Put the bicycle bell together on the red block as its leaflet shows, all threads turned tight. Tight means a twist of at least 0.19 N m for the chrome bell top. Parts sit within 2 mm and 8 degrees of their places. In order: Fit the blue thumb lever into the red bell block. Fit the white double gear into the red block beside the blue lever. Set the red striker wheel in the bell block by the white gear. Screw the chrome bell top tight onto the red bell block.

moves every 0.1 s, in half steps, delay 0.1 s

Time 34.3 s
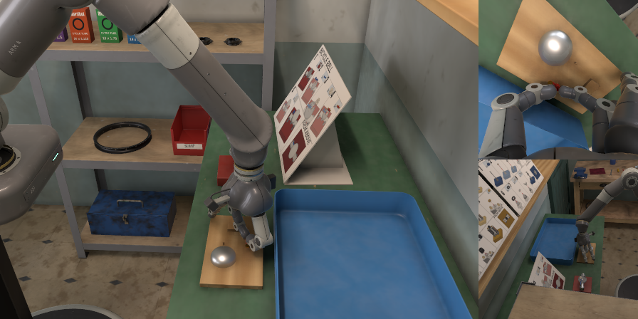C533 R506667431500600500449500586003t500485658i530614666m500511661r470614665e439526425

R500476500i500492505r500492505
R500476500i500493504r500493504
R499478498i500493504r500493504
R500480500
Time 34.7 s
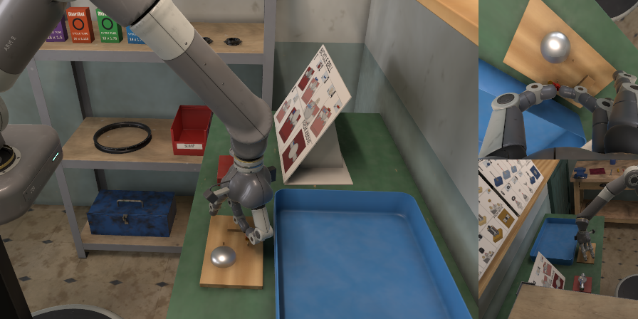C533 R506662432500600500449500586003t500485658i530605671m500511661r470605671e437524425

R500484500
R500492500
hold
hold
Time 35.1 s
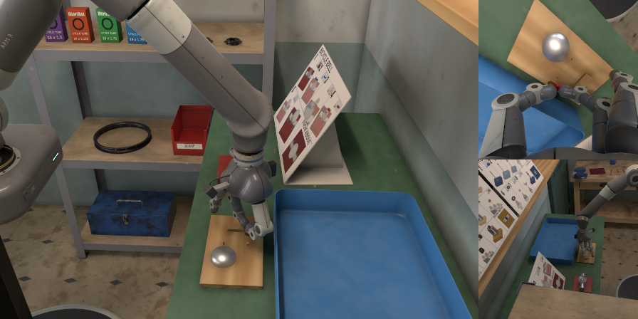C533 R506660431500600500449500586003t500485658i530601674m500511661r470601673e435522425

R500484504
R499466510
R498452530500498500500
R497446552
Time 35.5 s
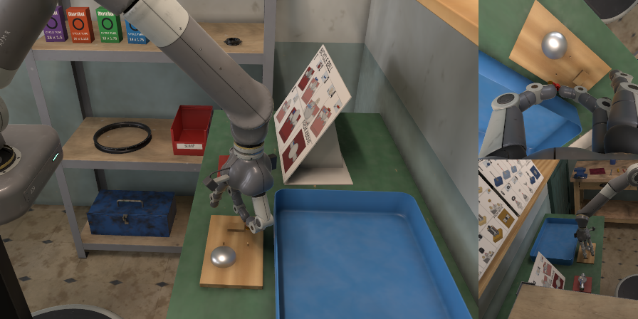C533 R506655433500600500449500586003t500485658i530600674m500511661r470601673e433520425

R496448576500498500500
R494456596
R495466608498498501500
R495474612
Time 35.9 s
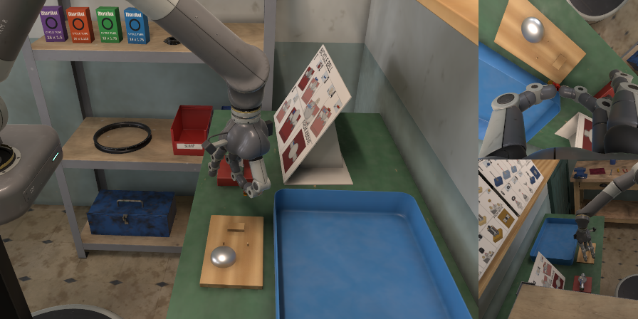C533 R504644451500600500448500585003t500485658i530600674m500511661r470601673e428516432

R493482613500498500500
R493486616
R494490617501496502500
R494496615
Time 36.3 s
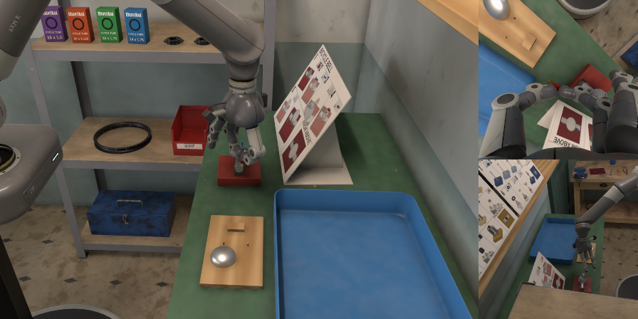C533 R503640477500600500446500584003t500485658i530600674m500511661r470601673e428516442

R495502608502498499500e510516553
R494506599502498499500
R493510583
R496514561
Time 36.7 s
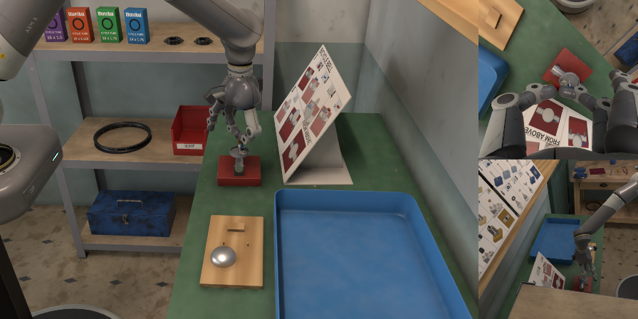C533 R501641501500600500445500583003t500485658i530600674m500511661r470601673e430520453

R499520536
R500520514
R499516503
R500508500
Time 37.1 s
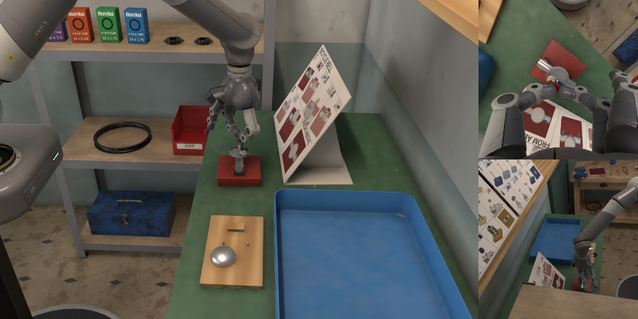C533 R501645507499600500445500583003t500485658i530600674m500511661r470601673e433523458

R500504500
hold
hold
hold
hold
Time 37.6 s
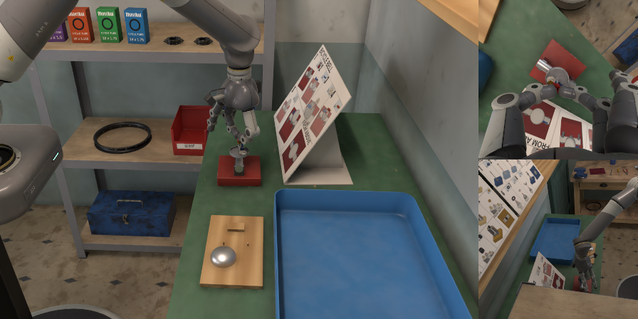C533 R501646507500600500445500583003t500485658i530600674m500511661r470601673e433524458

R501502497
R501506497500502500500
R500506500
R500504500
R500504500
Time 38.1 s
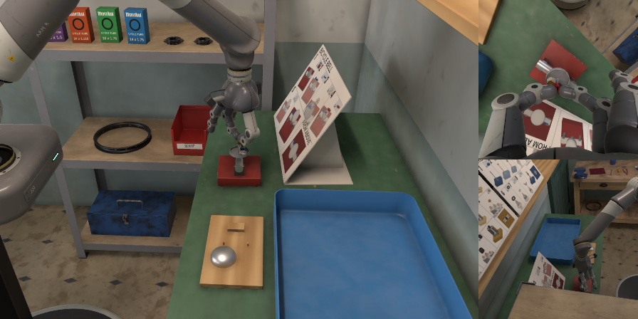C533 R501647507500600500445500584003t500485658i530600674m500511661r470601673e434524458

R499506498
R500506500
R500508500
R500510500
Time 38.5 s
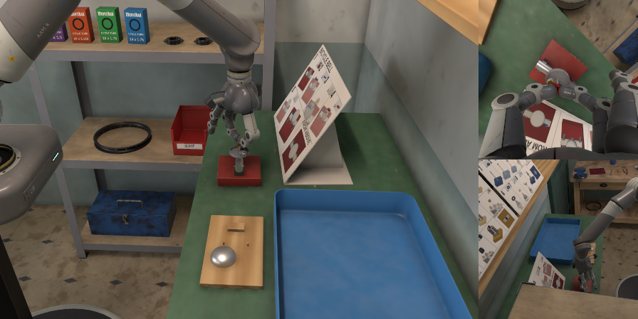C533 R501648507500600500445500584003t500485658i530600674m500511661r470601673e434524458

R500512500
R500514500
R500512500
R500508500
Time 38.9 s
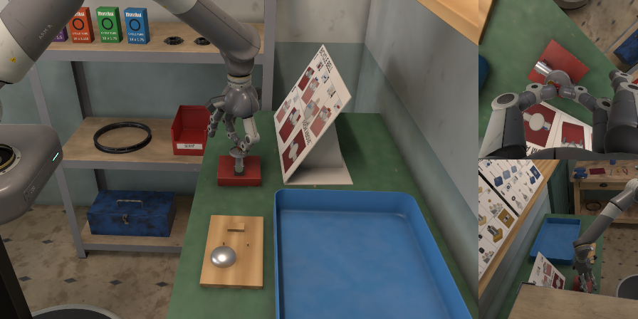C533 R501651507500600500445500584003t500485658i530600674m500511661r470601673e435526459

R500506500
R500506500
R500506500
hold
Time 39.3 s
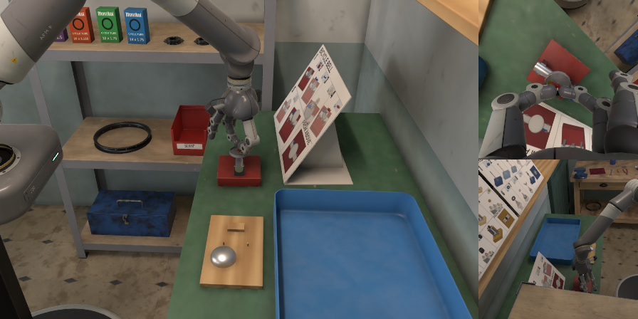C533 R501652507500600500445500584003t500485658i530600674m500511661r470601673e436526459

hold
R500500500t500503498m500495497r500499500
Rt500501499m500498499
Rt500499500m500501500r500501500
Rt500498500m500502500r500501500
Rt500496500m500504500
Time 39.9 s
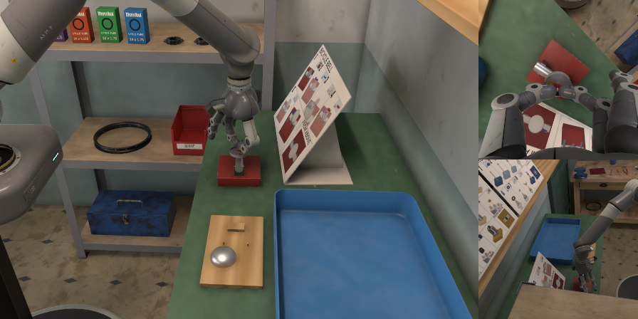C533 R501652507500600500445500584004t500484658i530600674m500511661r470601673e436526459

Rt500496500i500507496m500506500r500506496
hold
hold
R500496500t500497500i500505497m500504500r500506497
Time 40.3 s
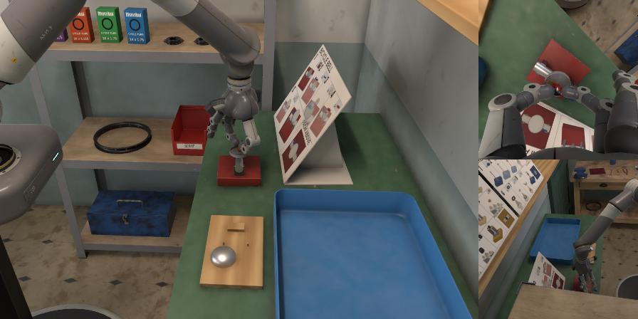C533 R501652507500600500445500584013t500481658i530606671m500517661r470606670e436526459

R500490500t500489500i500511493m500513500r500510494
R500482500t500482501i500513491m500519501r500512492
R500474496t500482505i500512491m500517505r500511492
R498470482500498500500i500508493r500508493
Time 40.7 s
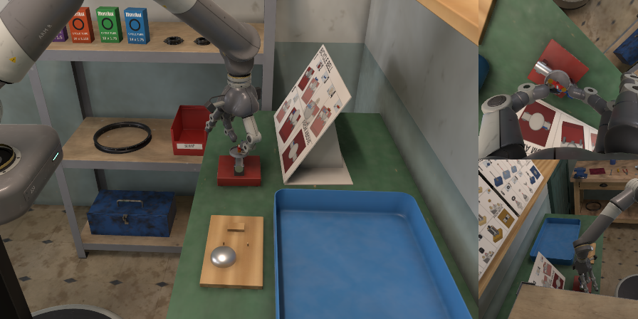C533 R501650507500600500445500584039t500469659i530618663m500531661r470618663e435526459

R495470463500496500500
R493478436500494500500r500504496
R491486411500492500500i500502498
R487494390500490500500
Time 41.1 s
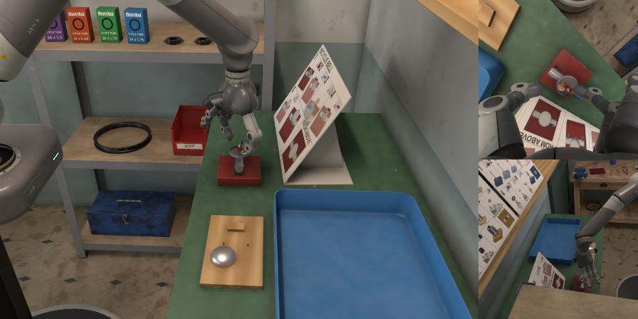C533 R500644496500600500442500582055t500460663i530624658m500538666r470620661e431520453

R487496378498488501500
R486500376498488501500
R486504376498490501500
R485508375500490500500
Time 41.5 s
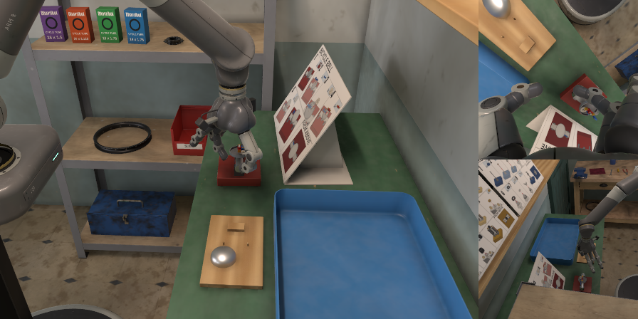C533 R497644469500600500435500576055t500460663i530625657m500538666r470621661e426514441

R485512375500490500500
R486518376498488501500
R488522380498488501500
R488526392498490501500
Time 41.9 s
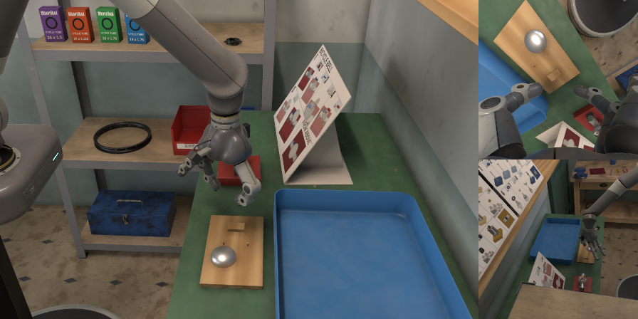C533 R494647442500600500428500570055t500460663i530625657m500538666r470621661e422512429

R491532407500492500500
R492538432500494500500
R494542454498496501500
R498536478e521514496
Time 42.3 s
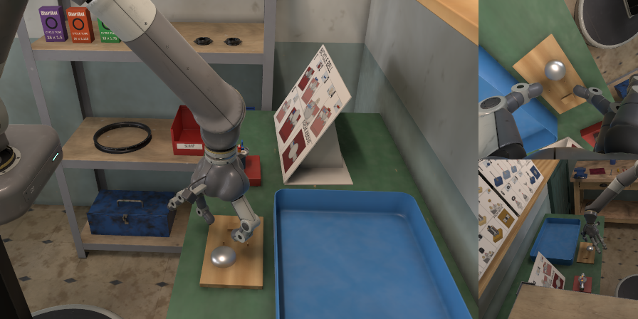C533 R492655423500600501424499565055t500460663i530625657m500538666r470621661e423514419

R498528494e517510504
R500518500
R500510500
hold
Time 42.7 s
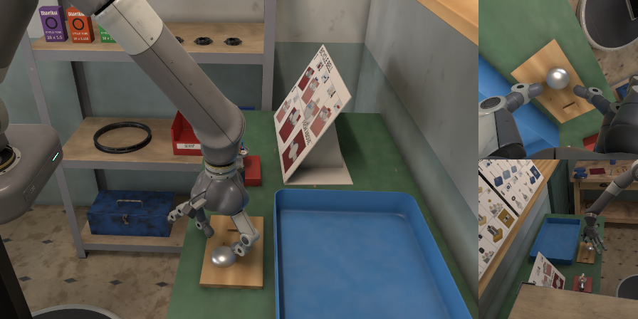C533 R492660421500600500424500565055t500460663i530625657m500538666r470621661e427517419

hold
hold
R498508501
R498516501
R500520500
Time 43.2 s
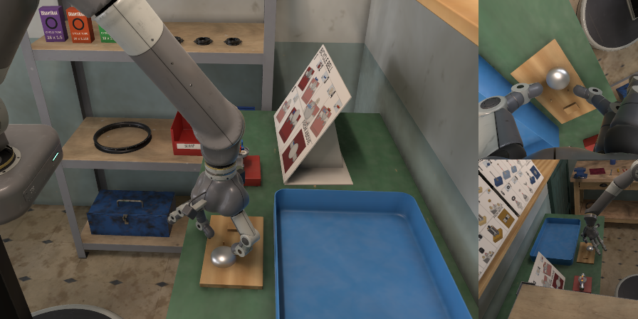C533 R492661421500600500424500565055t500460663i530625657m500538666r470621661e428517419

R500524500
R500524500
R500520500
R500516500
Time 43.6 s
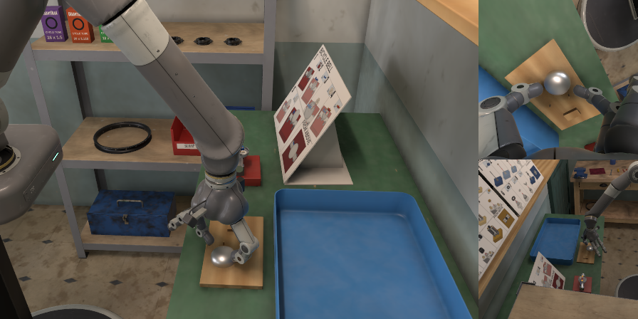C533 R492666421500600500424500565055t500460663i530625657m500538666r470621661e431520418

R500514500t500502497m500498496r500504496
R500510500t500502499i500499501m500498500
R500506500t500504498i500496504m500495499r500502498
Rt500501500i500500501m500499500r500504496
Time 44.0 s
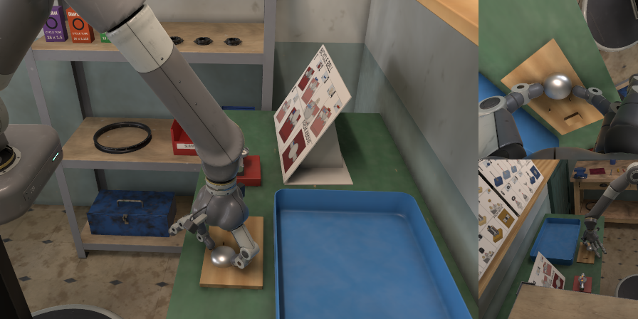C533 R492669421500600500424500565052t500461662i530625657m500536663r470620661e433521418

Rt500502500i500498502m500496498r500503497
Rt500503500i500496504m500493497r500499500
R500502500t500504500i500491507m500492497r500496503
Rt500504499i500491507m500493497r500495504
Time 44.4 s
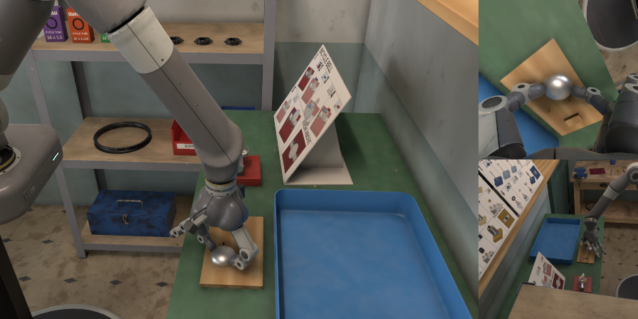C533 R492670421500600500424500565047t500463661i530621660m500533663r470617663e433522418

Rt500504498i500492506m500494497r500496503
Rt500505498i500492505r500497502
Rt500505498i500492505m500494497
Rt500505498i500493504m500493497r500498501
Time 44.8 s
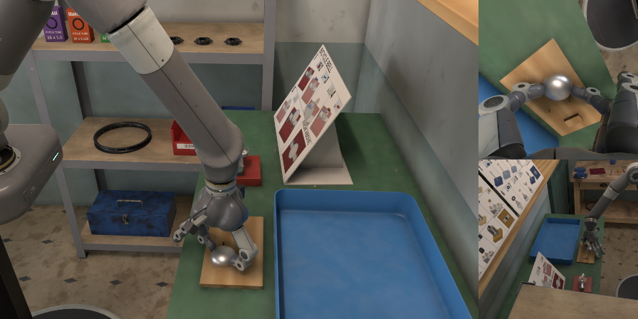C533 R492670421500600500424500565046t500463661i530611668m500532662r470610669e433522418

R500498500i500492504r500497502
R500494500
R500488500t500505498i500494503r500496502
R500484500i500494503r500499501
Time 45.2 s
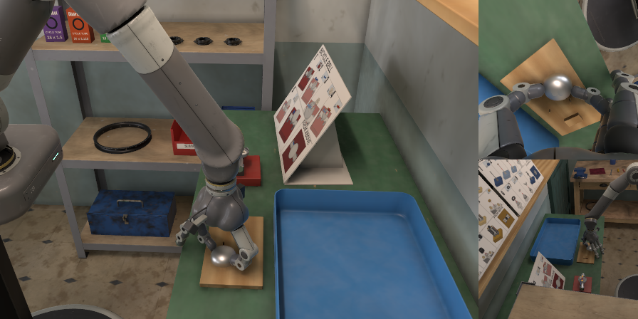C533 R492670421500600500424500565046t500463661i530601673m500533662r470607671e433521418

R500480500r500499501
R498476501
R498476501i500498501r500502499
R500476500
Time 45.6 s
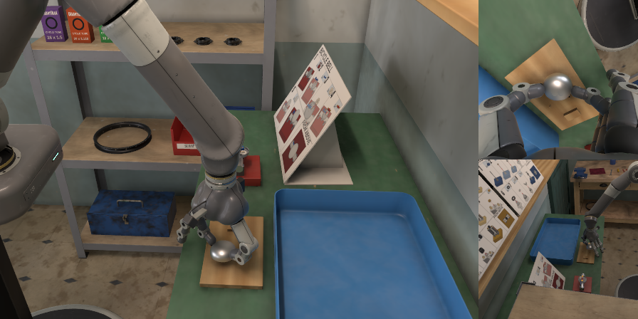C533 R492665422500600500424500565046t500463660i530596676m500533662r470605672e430519418

R502480499
R502486499
R500492500
hold
